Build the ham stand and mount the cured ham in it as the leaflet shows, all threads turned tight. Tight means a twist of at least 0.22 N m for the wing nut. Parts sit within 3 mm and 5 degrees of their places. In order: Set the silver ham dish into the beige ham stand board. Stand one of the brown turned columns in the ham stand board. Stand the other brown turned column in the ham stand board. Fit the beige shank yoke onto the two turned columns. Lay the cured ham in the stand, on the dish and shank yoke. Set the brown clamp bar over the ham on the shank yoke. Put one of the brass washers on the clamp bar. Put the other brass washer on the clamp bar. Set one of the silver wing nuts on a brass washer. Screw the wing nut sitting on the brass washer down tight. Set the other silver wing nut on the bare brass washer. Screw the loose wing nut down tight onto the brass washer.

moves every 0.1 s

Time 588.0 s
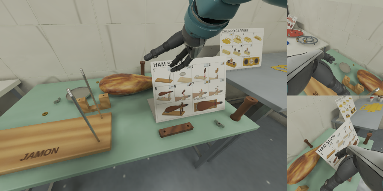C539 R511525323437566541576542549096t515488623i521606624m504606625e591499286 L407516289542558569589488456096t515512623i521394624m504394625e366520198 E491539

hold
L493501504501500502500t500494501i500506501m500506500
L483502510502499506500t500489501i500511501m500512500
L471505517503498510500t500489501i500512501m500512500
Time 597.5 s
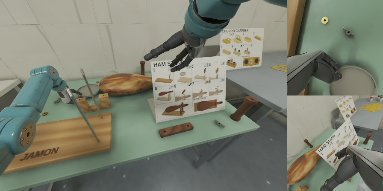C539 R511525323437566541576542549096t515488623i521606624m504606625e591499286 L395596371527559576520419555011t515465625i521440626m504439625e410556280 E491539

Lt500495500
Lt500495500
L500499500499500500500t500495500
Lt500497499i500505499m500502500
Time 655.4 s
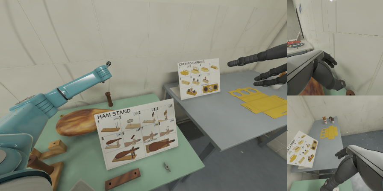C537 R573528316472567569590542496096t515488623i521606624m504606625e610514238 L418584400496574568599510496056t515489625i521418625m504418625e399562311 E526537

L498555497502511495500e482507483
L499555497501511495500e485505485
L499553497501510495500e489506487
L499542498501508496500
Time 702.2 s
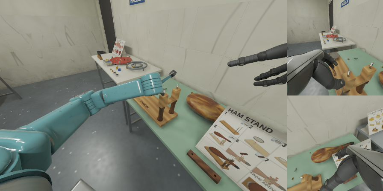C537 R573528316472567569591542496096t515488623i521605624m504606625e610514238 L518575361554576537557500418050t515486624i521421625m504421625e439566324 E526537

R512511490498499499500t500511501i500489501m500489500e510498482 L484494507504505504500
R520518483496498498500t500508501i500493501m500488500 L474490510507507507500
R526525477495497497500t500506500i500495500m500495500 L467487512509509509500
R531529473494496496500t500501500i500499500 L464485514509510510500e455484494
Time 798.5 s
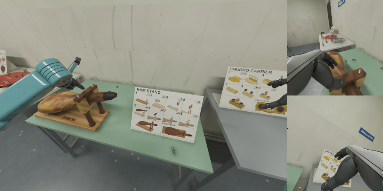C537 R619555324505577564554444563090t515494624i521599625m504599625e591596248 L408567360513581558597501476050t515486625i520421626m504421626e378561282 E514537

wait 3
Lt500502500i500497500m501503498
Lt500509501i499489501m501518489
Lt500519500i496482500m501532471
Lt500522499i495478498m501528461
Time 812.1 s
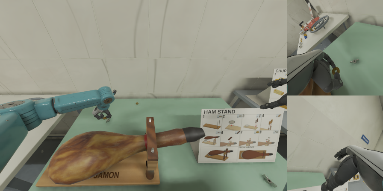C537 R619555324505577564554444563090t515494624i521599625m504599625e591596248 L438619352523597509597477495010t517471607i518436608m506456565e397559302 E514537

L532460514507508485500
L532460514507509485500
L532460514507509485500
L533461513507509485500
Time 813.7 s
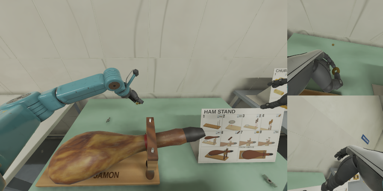C537 R619555324505577564554444563090t515494624i521599625m504599625e591596248 L495588350571570489537450422010t517471607i518436608m506456565e404556307 E514537

L525500483508517497500
L524498483509517497500
L522497482508517497500
L520495482509516497500
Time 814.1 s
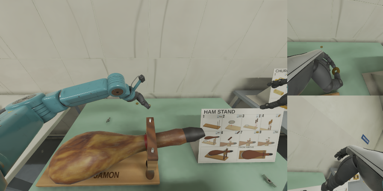C537 R619556324505577564554445563090t515494624i521599625m504599625e591596247 L505587342570569480514459410010t517471607i518436608m506456565e406557308 E514537

L519492481510516498500
L518490481510516498500
L516487481510516497500
L514485480510516497500
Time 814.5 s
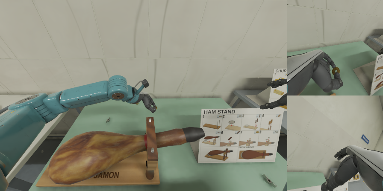C537 R619556324505577564554445563090t515494624i521599625m504599625e591596247 L512583334567570475494472404010t517471607i518436608m506456565e407558308 E514537

L513483479511516498500
L512483479511515499500
L508484480511515501500e501490503
L502487481512514504500e499487503
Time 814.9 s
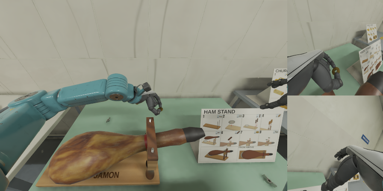C537 R619555324505577564554444563090t515494624i521599625m504599625e591596247 L516576324560575473470489405010t517471607i518436608m506456565e408555309 E514537

L495490483511512507500
L490493484511511510500
L486496486510509513500
L484499488510507515500
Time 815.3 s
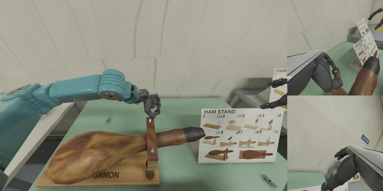C537 R619555324505577564554444563090t515494624i521599625m504599625e591596248 L511574318544587478457499410010t517471607i518436608m506456565e407549310 E514537

L484500490508506514500
L487500492507505511500
L490500494505504508500
L493500496503502505500
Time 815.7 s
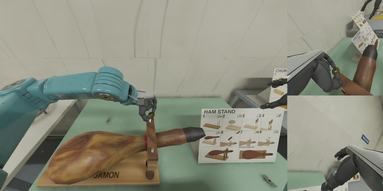C537 R619555324505577564554444563090t515494624i521599625m504599625e591596248 L505574315530594484452501412010t517471607i518436608m506456565e407545310 E514537

L497500498501501503500
L499500499501501502500
hold
hold
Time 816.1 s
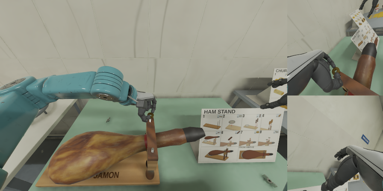C537 R619555324505577564554444563090t515494624i521599625m504599625e591596248 L505574315527595485451501413010t517471607i518436608m506456565e407544310 E514537

L500504500501500502500
L500507500503500505500
L500507499503500505500
L500505499502500503500
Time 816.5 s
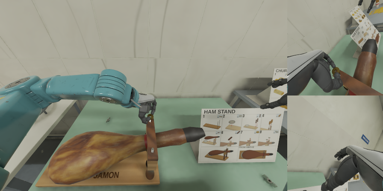C537 R619555324505577564554445563090t515494624i521599625m504599625e591596248 L504577315522597488451501413010t517471607i518436608m506456565e409544311 E514537

L500503500502500502500
hold
L500500500
hold
hold
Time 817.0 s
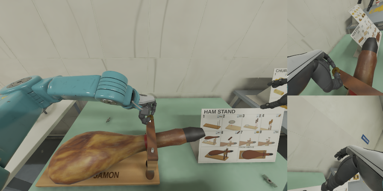C537 R619555324505577564554444563090t515494624i521599625m504599625e591596248 L504577315521597490451501413010t517471607i518436608m506456565e410544311 E514537

L500500501498500498500
L500500501497500496500
L500501501497500496500
L500501500497500497500
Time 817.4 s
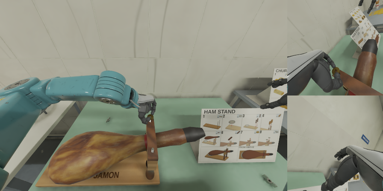C537 R619555324505577564554444563090t515494624i521599625m504599625e591596248 L504577315524596487451501413010t517471607i518436608m506456565e408545310 E514537

hold
hold
hold
L500500500500500499500
L500500499500500498500
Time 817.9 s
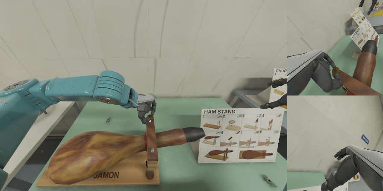C537 R619555324505577564554444563090t515494624i521599625m504599625e591596248 L504577315526595485451500413010t517471607i518436608m506456565e407545310 E514537

L500501499
L500503499
L500504500499500500500t501498499m500499499
L500505500
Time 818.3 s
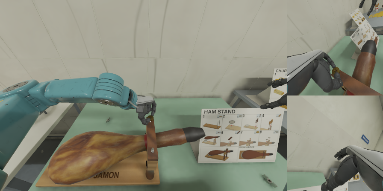C537 R619555324505577564554444563090t515494624i521599625m504599625e591596248 L505578315528595485451501413010t517471607i518436608m506456565e407546310 E514537

L500505500
L500505500
L500506500
L500507499
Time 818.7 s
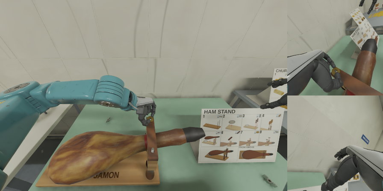C537 R619555324505577564554444563090t515494624i521599625m504599625e591596248 L505580315528595484451500413010t518471607i518436607m506455564e407548310 E514537

L500507499e499500499
L500505500
hold
hold
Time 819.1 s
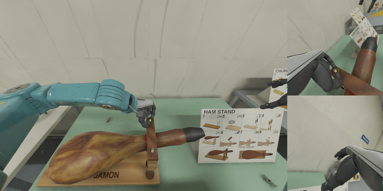C537 R619555324505577564554444563090t515494624i521599625m504599625e591596248 L505583315528595484451500413010t518471607i518436607m506455564e406548309 E514537

L500501500
Lt500499499i500502499
Lt499500500i500499500
Lt500501500
Lt500502500i500498500
Lt500503500i500497500
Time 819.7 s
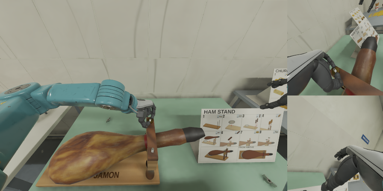C537 R619555324505577564554444563090t515494624i521599625m504599625e591596247 L505583315528595484451500413011t518472607i518435607m506455564e406548309 E514537

Lt499505500i499495500m500500502
Lt499507501i499492500m500501505
Lt499506500m500501507
Lt499503500m500501507
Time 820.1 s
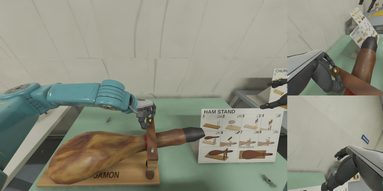C537 R619555324505577564554444563090t515494624i521599625m504599625e591596248 L505583315528595484451500413022t517479607i517428607m506456569e406548309 E514537

Lt499501499m500500505
L498492501
L494479503
L491471505m500500501
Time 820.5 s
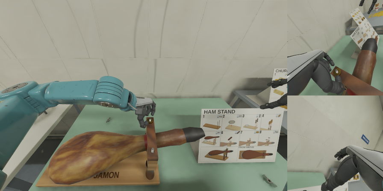C537 R619555324505577564554444563090t515494624i521599625m504599625e591596247 L503579315528595484451500413023t516480606i517426607m506456573e405546309 E514537

L491469505
L494477504
L497489502
hold
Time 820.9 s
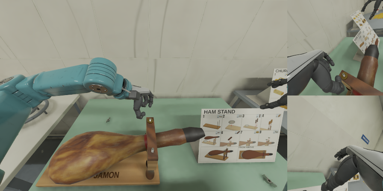C537 R619555324505577564554444563090t515494624i521599625m504599625e591596248 L501570317528595484451500413023t516480606i517426607m506456574e403542308 E514537

hold
L498501500500499500500
L488505503500497501500
L475509507500494502500
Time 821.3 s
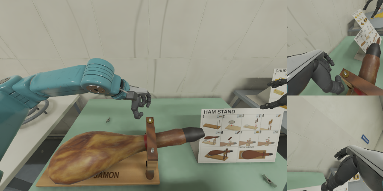C537 R619555324505577564554445563090t515494624i521599625m504599625e591596247 L497571318527595485453500412023t516480606i517426607m506456574e402542307 E514537

L462513511500491502500
L455515513500490503500
L451517514500489503500
L450517515499488504500e464498468
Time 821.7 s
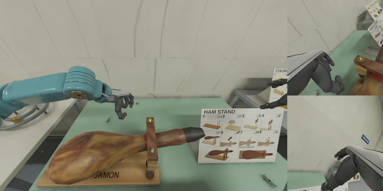C537 R619555324504577564554444563090t515494624i521599625m504599625e591596247 L481577323526596489465498406023t516480606i517426607m506456574e388544297 E514537

L450517515499488504500
L450517515500488504500
L450518514500488504500
L450517515500488504500
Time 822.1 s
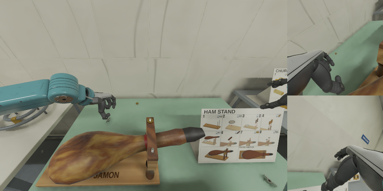C537 R619555324504577564554444563090t515494624i521599625m504599625e591596248 L457585330522597493484496401023t516480606i517426607m506456574e375543283 E514537

L450517515500488503500
L450518515499488503500
L450517514499489504500
L452516514500489504500
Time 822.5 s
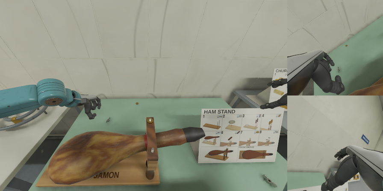C537 R619555324505577564554444563090t515494624i521599625m504599625e591596248 L436592336519598495501495400023t516480606i517426607m506456574e369542271 E514537

L459514512500490503500
L468511509500492502500
L482506506
L494503502500498501500
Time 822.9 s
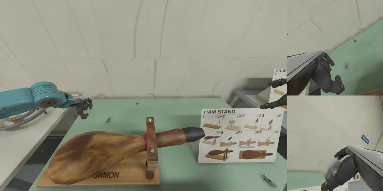C537 R619555324505577564554444563090t515494624i521599625m504599625e591596248 L425596340517598497511495401023t516480606i517426607m506456574e367541266 E514537

hold
hold
hold
B500500497
B499501490
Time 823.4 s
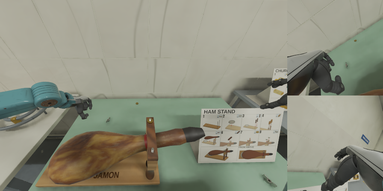C537 R619555324505577564554444563090t515494624i521599625m504599625e591596247 L425596340517599497511495401023t516480606i517426607m506456574e367541266 E514537

B498503479
B497505467
B496506457
B495507448
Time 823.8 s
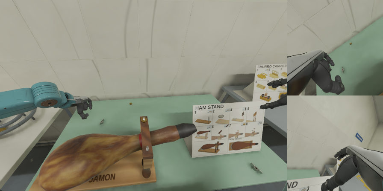C537 R619555324505577564554444563090t515494624i521599625m504599625e591596247 L425596340517599497511495401023t516480606i517426607m506456574e367541266 E514537

B495508440
B495509433
B494509428
B494510425
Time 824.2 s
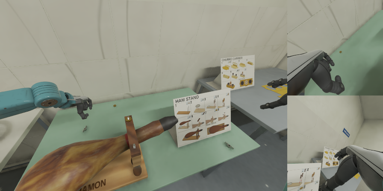C537 R619555324505577564554444563090t515494624i521599625m504599625e592596244 L425596340517599497511495401023t516480606i517426607m506456574e368541269 E514537

B493510424
B493510424
B494510425
B494510428
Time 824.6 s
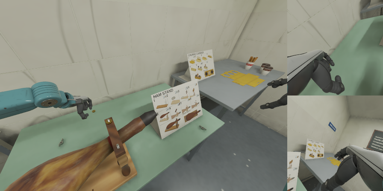C537 R619555324504577564554444563090t515494624i521599625m504599625e591596248 L425596340517599497511495401023t516480606i517426607m506456574e367541266 E514537

B494509434
B495508441
B496507449
B497506458
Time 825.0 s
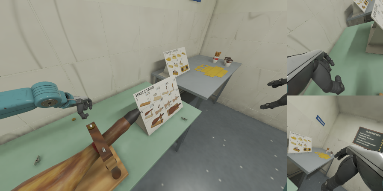C537 R619555324504577564554444563090t515494624i521599625m504599625e591596248 L425596340516599497511495401023t516480606i517426607m506456574e367541266 E514537

B497504468
B498503478
B499501489
hold
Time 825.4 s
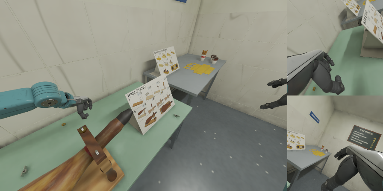C537 R619555324504577564554444563090t515494624i521599625m504599625e591596248 L425596340516599497511495401023t516480606i517426607m506456574e367541266 E514537

hold
hold
hold
hold
E504500
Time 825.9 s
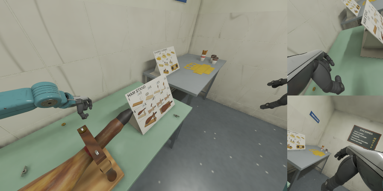C537 R619555324505577564554444563090t515494624i521599625m504599625e591596247 L425596340517599497511495401023t516480606i517426607m506456574e367541266 E514537

E523500
E549500
E569500
E570500
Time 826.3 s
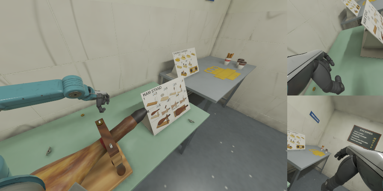C537 R636555297518577561566444550090t515494624i521599625m504599625e594596228 L450596352516599493491495401023t516480606i517426607m506456574e378541292 E526537

E550500
hold
hold
hold
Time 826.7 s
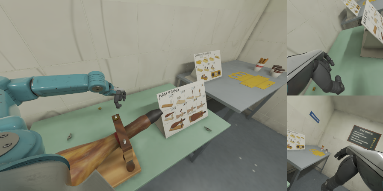C537 R644555278526577559572444541090t515494624i521599625m504599625e593596215 L467596357515599491478495403023t516480606i517426607m506456574e387541307 E533537

hold
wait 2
L491505506500497501500
L480512513500495501500
L471518520501492502500
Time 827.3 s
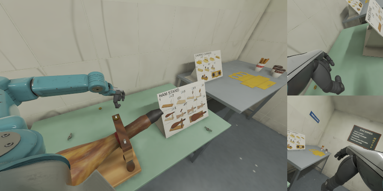C537 R644555278526577559572444541090t515494624i521599625m504599625e593596215 L463598360514599492481495402023t516480606i517426607m506456574e386541306 E533537

L465521524501491503500
L463523526501490503500
L462524526501489503500
L461524526501489503500
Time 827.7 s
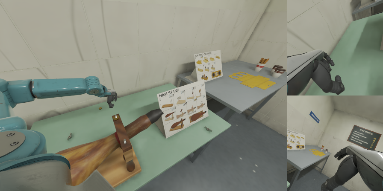C537 R644555278526577559572444541090t515494624i521599625m504599625e593596215 L450607369511599494493495400023t516480606i517426607m506456574e385541305 E533537

L462524526501490503500
L462524526501490503500
L462524527501489503500
L462524527501489503500
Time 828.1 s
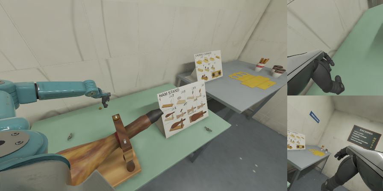C537 R644555278526577559572444541090t515494624i521599625m504599625e593596215 L433617381508600496509496400023t516480606i517426607m506456574e387543306 E533537

L462524526501489503500
L462524526501490503500
L462524527501490503500
L463523526502489503500
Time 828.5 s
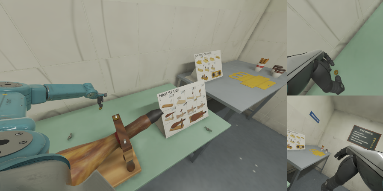C537 R644555278526577559572444541090t515494624i521599625m504599625e593596215 L415628393504600498526497403023t516480606i517426607m506456574e391547311 E533537

L465522525502490503500
L472517519501492503500
L481512514501494502500e514508511
L489507509
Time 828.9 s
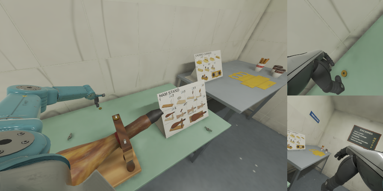C537 R644555278526577559572444541090t515494624i521599625m504599625e593596215 L403636402501600499537499407023t516480606i517426607m506456574e397553316 E533537

L493504506501498501500
L495503502
L497502502
hold
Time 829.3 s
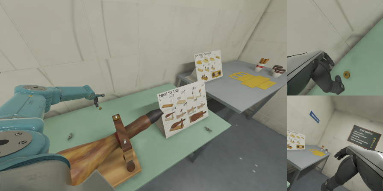C537 R644555278526577559572444541090t515494624i521599625m504599625e593596215 L401637403500600500539500408023t516480606i517426607m506456574e399554317 E533537

hold
hold
L503512501500496500500
L505525502500493500500
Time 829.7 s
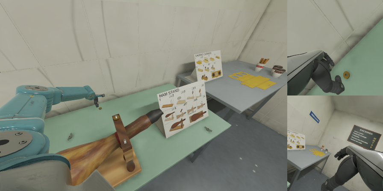C537 R644555278526577559572444541090t515494624i521599625m504599625e593596215 L401639404500600500541500409023t516480606i517426607m506456574e400555318 E533537

L505529501499494500500
L502526500500497501500
L501521500500499501500
L500516500
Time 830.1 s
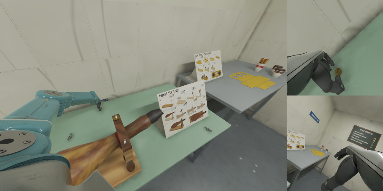C537 R644555278526577559572444541090t515494624i521599625m504599625e593596215 L403650404500600500546500411023t516480606i517426607m506456574e407563321 E533537

L500508501
hold
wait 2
L500500500
L500501500
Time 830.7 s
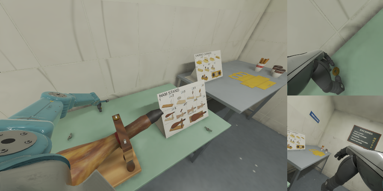C537 R644555278526577559572444541090t515494624i521599625m504599625e593596215 L403652404500600500546500411023t516480606i517426607m506456574e409565321 E533537

hold
hold
hold
Lt500495500i500505500
hold
